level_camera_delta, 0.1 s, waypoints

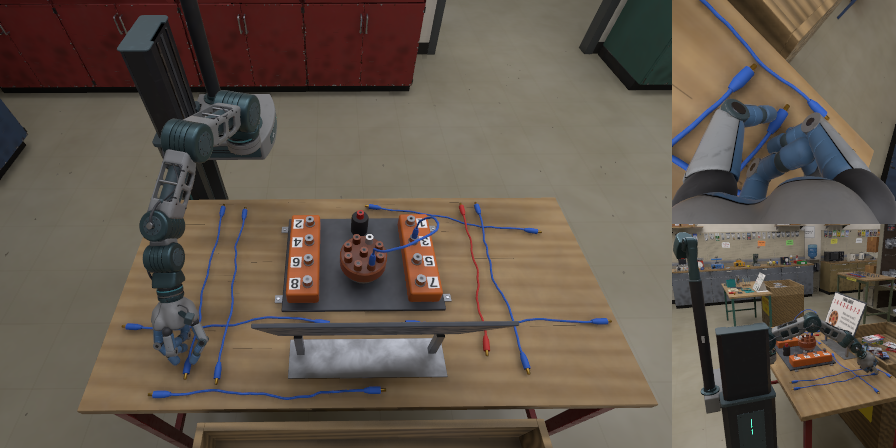R -382 953 330, 8 77 -64, -100 8 -3, 24, tips 0 -26 157, -15 0 130, 0 16 157, 23 0 97. Base. Camera 990, 0 78 62, 100 0 0

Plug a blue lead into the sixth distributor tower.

R500511494500502500499t500499501i498500497m500500500r501500502 B499500499
